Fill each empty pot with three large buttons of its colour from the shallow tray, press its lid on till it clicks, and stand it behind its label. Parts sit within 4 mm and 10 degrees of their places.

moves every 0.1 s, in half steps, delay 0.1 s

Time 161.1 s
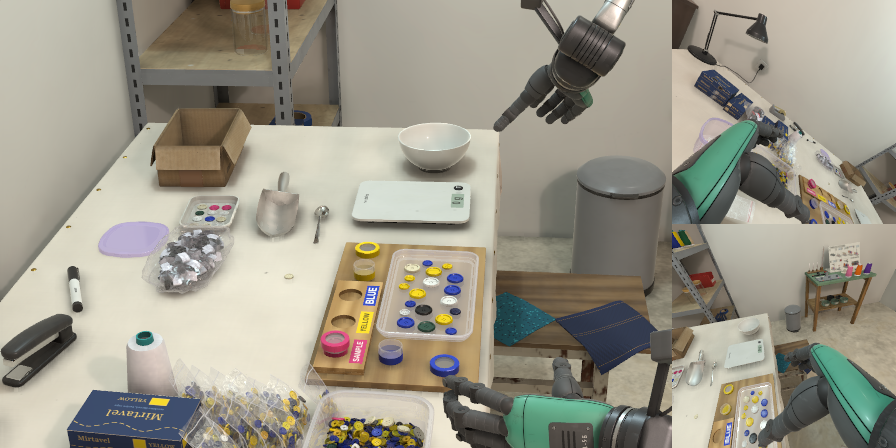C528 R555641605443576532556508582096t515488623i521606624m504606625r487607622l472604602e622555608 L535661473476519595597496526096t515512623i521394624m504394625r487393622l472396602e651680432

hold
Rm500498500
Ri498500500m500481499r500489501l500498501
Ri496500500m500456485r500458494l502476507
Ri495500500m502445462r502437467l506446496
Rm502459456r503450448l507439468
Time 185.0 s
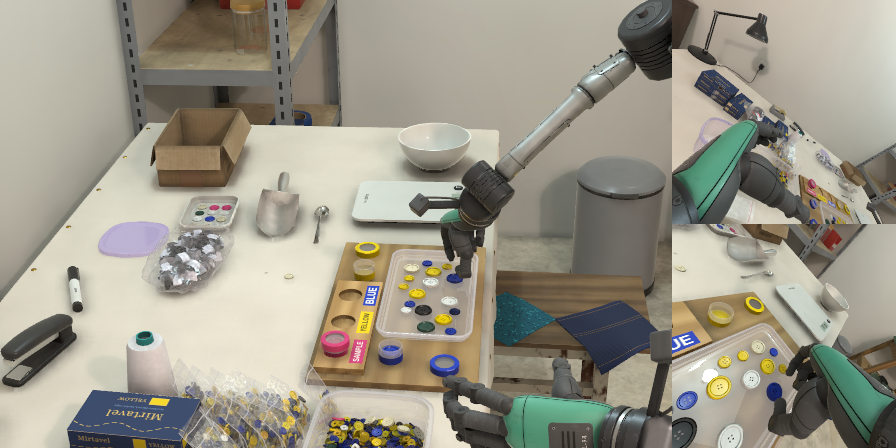C528 R536720635500600500478500598021t517522606i517572608m506543574r490540566l478539559e608623629 L535661473476519595597496526096t515512623i521394624m504394625r487393622l472396602e651680432

R499524496
R498522498
R500516498
R500510500
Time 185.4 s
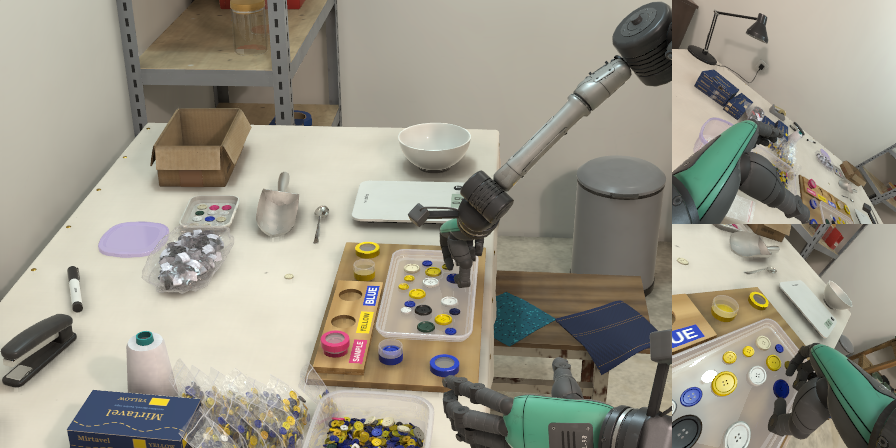C528 R535725634500600500478500598021t517522606i517572608m506543574r490540566l478539559e606625627 L535661473476519595597496526096t515512623i521394624m504394625r487393622l472396602e651680432

hold
hold
hold
Rt501505500i501495500
hold
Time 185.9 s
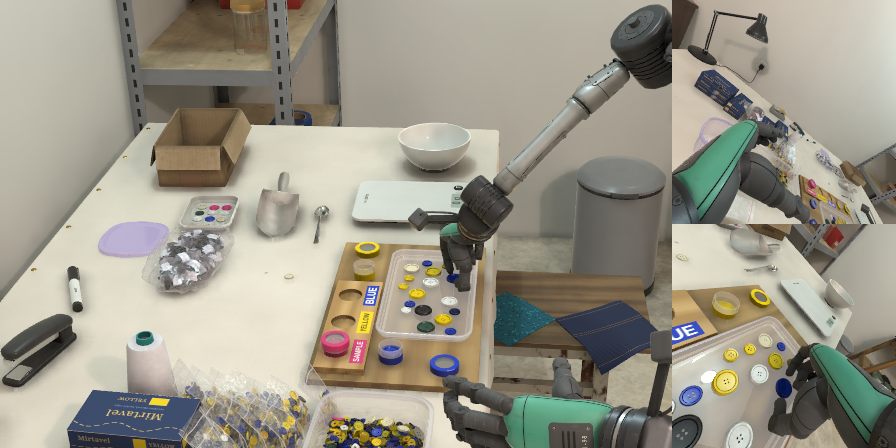C528 R535726634500600500478500598019t517523606i517571608m506543574r490540566l478539559e606625627 L535661473476519595597496526096t515512623i521394624m504394625r487393622l472396602e651680432

Ri500495500
Rt500502500i500495500
Ri501495500
Rt499498500i500499500
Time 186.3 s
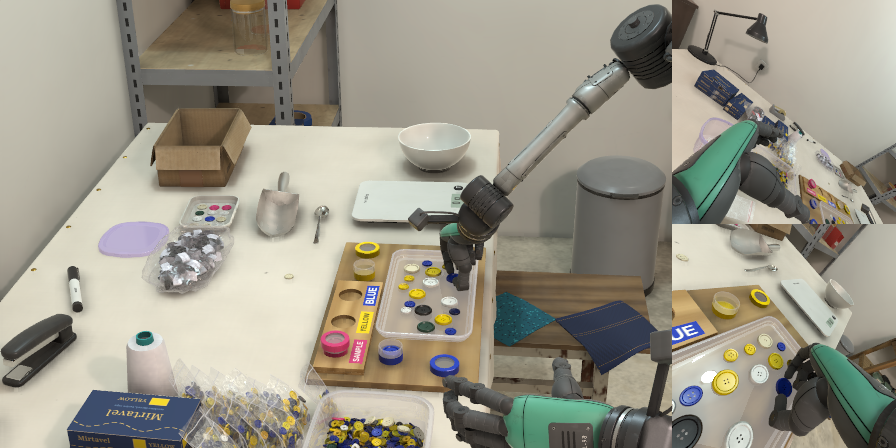C528 R535726634500600500478500598013t517527606i517566608m506543574r490540566l478539559e606625627 L535661473476519595597496526096t515512623i521394624m504394625r487393622l472396602e651680432

Rt500501499i501498498m500500498r500500499l501500499
Rt500502499i500498498m500500497r500500497l501500497
R500496500t501505499i501496499m500500497
R500488500i500496499m500500497r500500497
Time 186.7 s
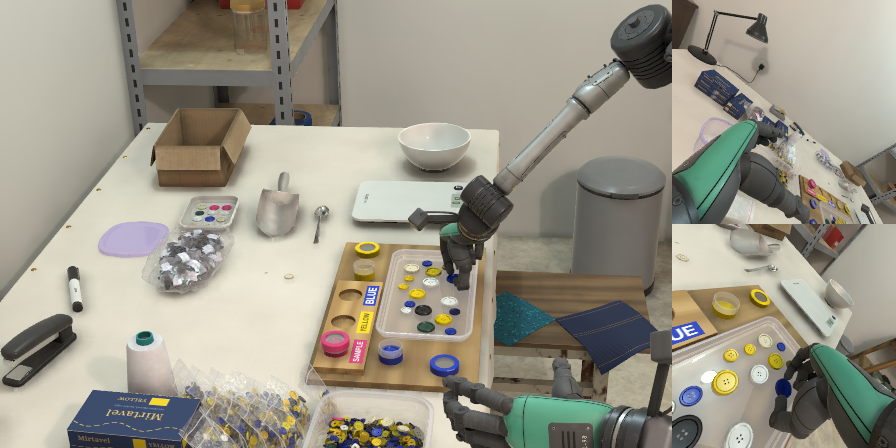C528 R535726634500600500478500598013t517527606i518565607m506543571r490540563l479540557e606625627 L535661473476519595597496526096t515512623i521394624m504394625r487393622l472396602e651680432

R498474498m500500497r500500497l500500498
R497460493i500495498m500500497l500500498
R488456476t500504498m500500497r500500497l500501498
R474462449
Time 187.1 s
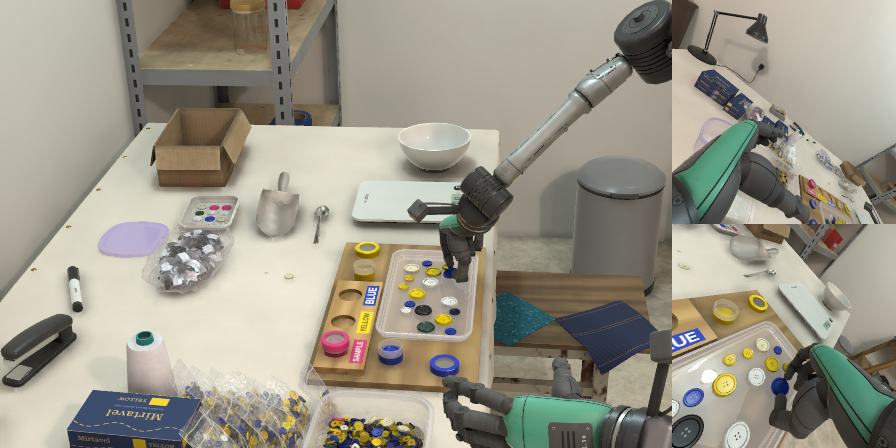C528 R534718632500600500478500598012t518527607i518565608m506543568r490540560l478540555e608623629 L535661473476519595597496526096t515512623i521394624m504394625r487393622l472396602e651680432

R464474427m500500497r500501498l500501498e460500483
R460488416
R456496413
R456500413500502498500i501495498m500501499r500501499
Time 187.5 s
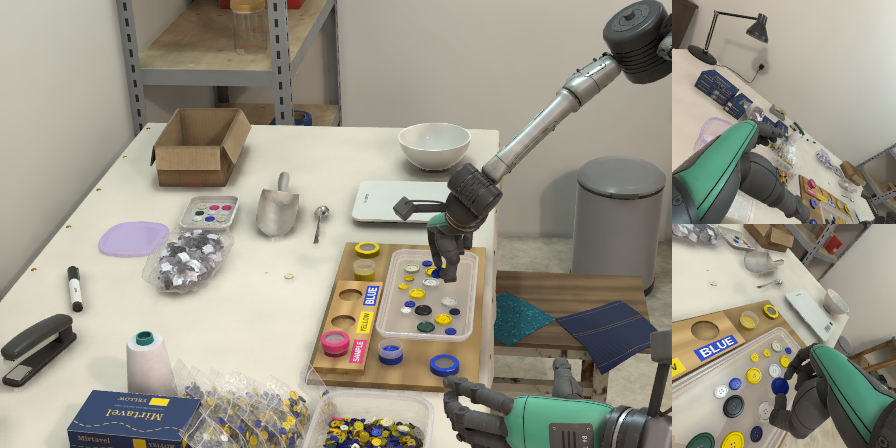C528 R526715615500600500478500598011t518528607i517565608m506543565r490541558l478541553e598624623 L535661473476519595597496526096t515512623i521394624m504394625r487393622l472396602e651680432

R458500414
R458500414
R458500414
R458500414
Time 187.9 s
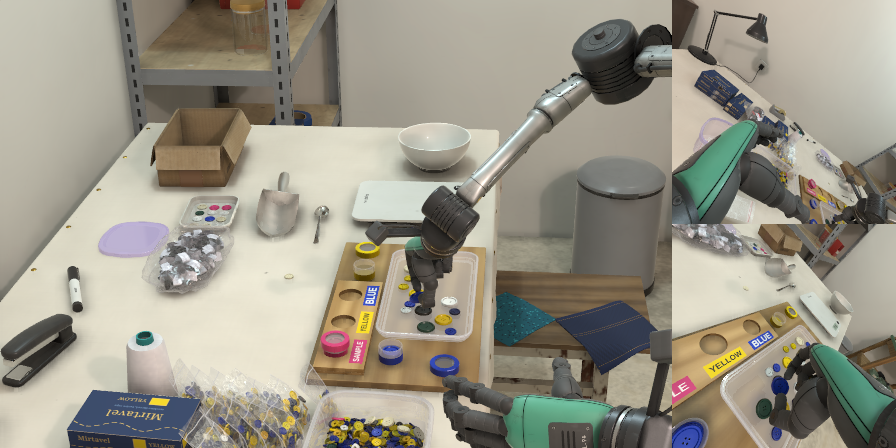C528 R517715599500600500479500598012t518528607i518565608m506544564r490542558l478541553e586629613 L535661473476519595597496526096t515512623i521394624m504394625r487393622l472396602e651680432

R461500420
R465500431
R475500447
R482500462
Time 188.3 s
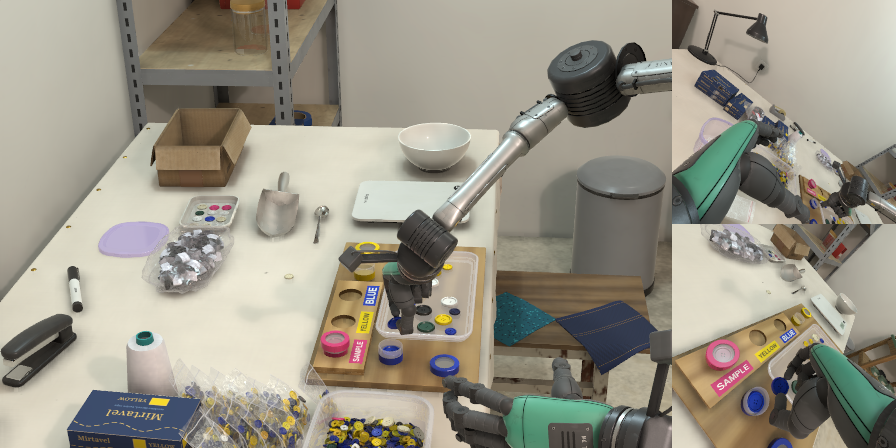C528 R509715583500600500479500598012t518528607i518565608m506544564r490542558l478541553e577632602 L535661473476519595597496526096t515512623i521394624m504394625r487393622l472396602e651680432

R490500478
hold
R500500498
hold
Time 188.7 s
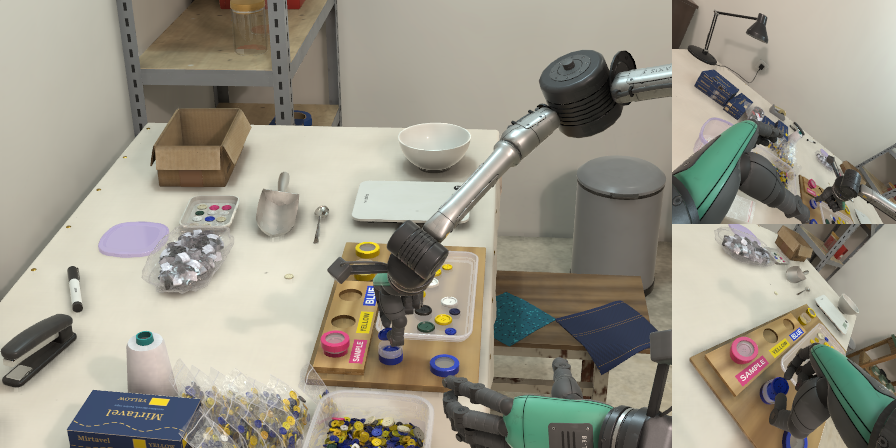C528 R507715579500600500479500598012t518528607i518565608m506544564r490542558l478541553e575632600 L535661473476519595597496526096t515512623i521394624m504394625r487393622l472396602e651680432

hold
R503512505
R507522507
R507524505
R504520503
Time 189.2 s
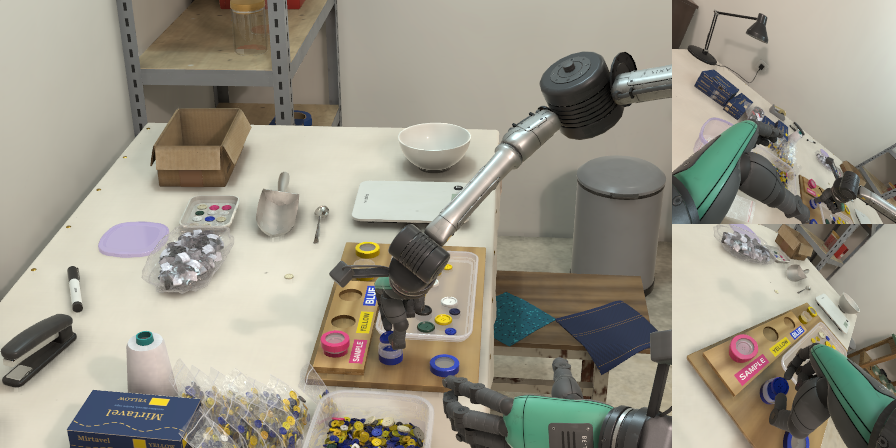C528 R508718579500600500479500598012t518528607i518565608m506544564r490542558l478541553e576634600 L535661473476519595597496526096t515512623i521394624m504394625r487393622l472396602e651680432

hold
hold
hold
R500500500
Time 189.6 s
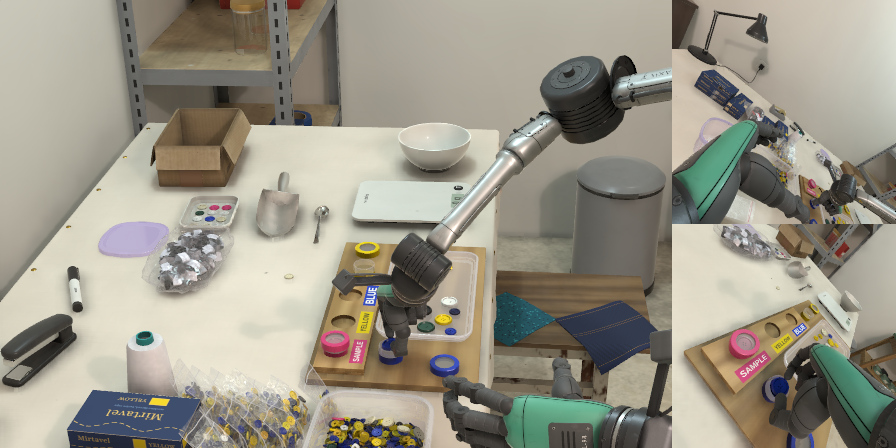C528 R508720580500600500479500598012t518528607i518565608m506544564r490542558l478541553e576634599 L535661473476519595597496526096t515512623i521394624m504394625r487393622l472396602e651680432

Rt500502499i501496499
R500500500498502500500t500501500i500499500
R500500500498504500500t500499500i500501500
R500500500500504500500t500498500i500502500
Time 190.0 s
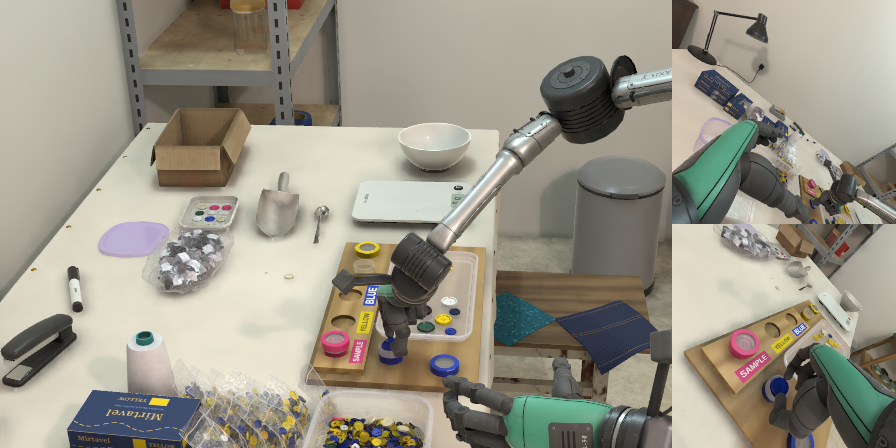C528 R508720580500600499480501598012t518528607i518565608m506544564r490542558l478541553e576634599 L535661473476519595597496526096t515512623i521394624m504394625r487393622l472396602e651680432

Rt500497500i500503500
Rt500497500i500503500
R502498500t499496500i499506500m500500502r500500501l500500501
R505492505500498500500m500499505r500499504
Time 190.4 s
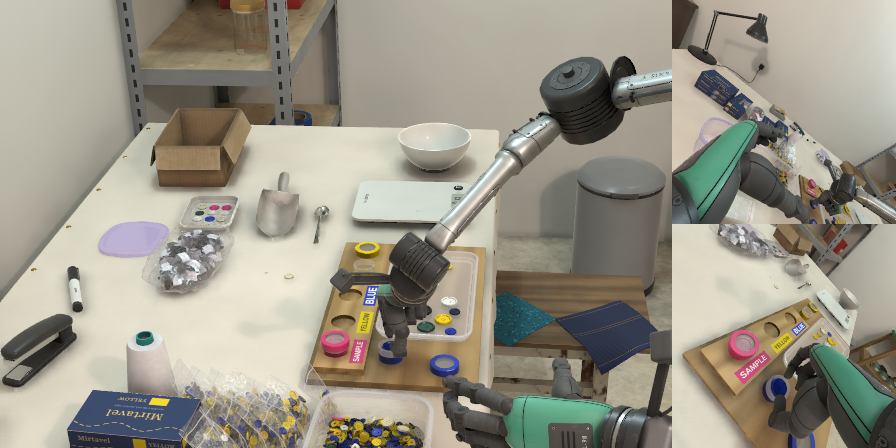C528 R508720580500600500481500598018t518524607i517569608m506544565r490542558l478541553e576634599 L535661473476519595597496526096t515512623i521394624m504394625r487393622l472396602e651680432

R512484514m500500506r500499504l500500502
R526486529500504500500i500500499m500500506r500500504l501498503
R539494543500514500500m500500505r500501503l501498504
R553502560500522500500r500500502l501499504
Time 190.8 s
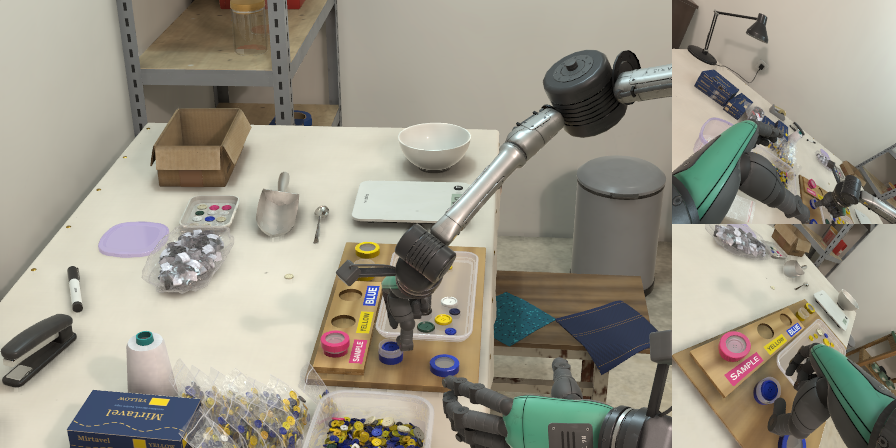C528 R512718584500600500483500598021t517522607i517572608m506544571r490541562l479540556e580632605 L535661473476519595597496526096t515512623i521394624m504394625r487393622l472396602e651680432

R562504567500526500500m500500502r500500502l500500503
R558506565500530500500
R548508553500530500500r500500502
R534508538500524498500r500499501
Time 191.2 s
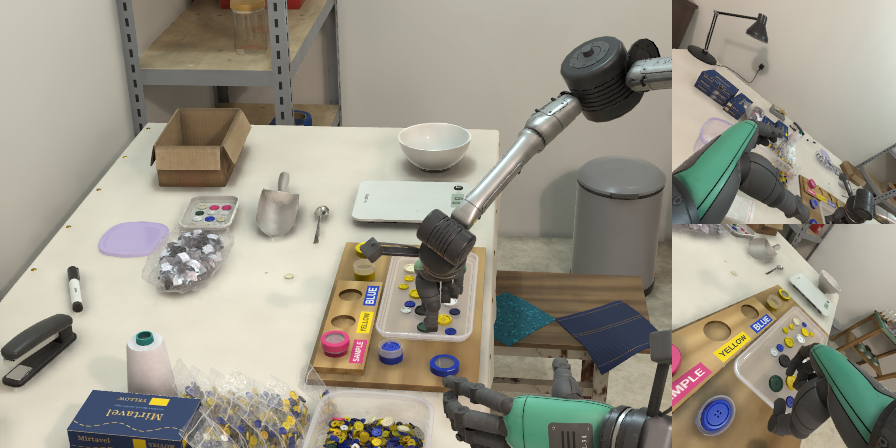C528 R524719597499600500503500600021t517522607i517571607m506544574r490541565l479539559e587631614 L535661473476519595597496526096t515512623i521394624m504394625r487393622l472396602e651680432

R524506526500520498500
R512502514
hold
hold
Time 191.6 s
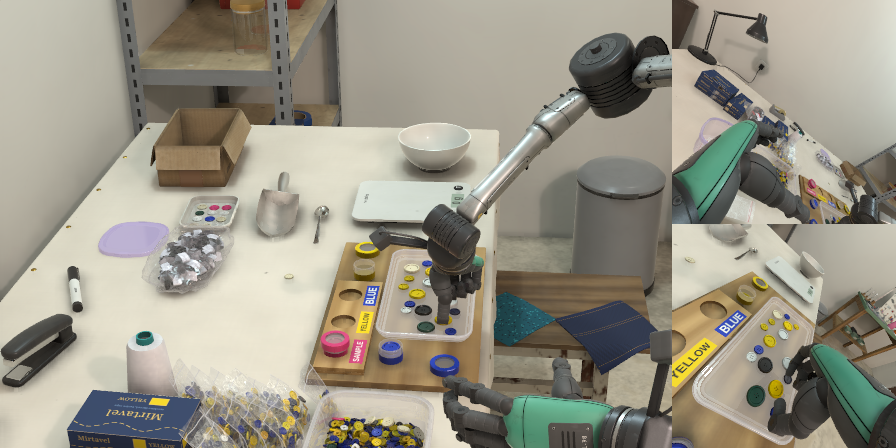C528 R529720602500600500514500599021t517522607i517571607m506544574r490540566l479539559e589631615 L535661473476519595597496526096t515512623i521394624m504394625r487393622l472396602e651680432

hold
R498510500
R498518502
R500522502
